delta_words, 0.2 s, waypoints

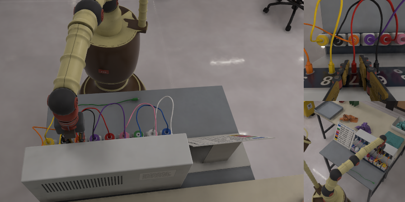R -208 968 460, 0 100 0, 99 0 16, 27. Base. Camera 1904, 7 82 57, 100 -8 0

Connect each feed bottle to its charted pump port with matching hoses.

R up 14 away 3 B500500500
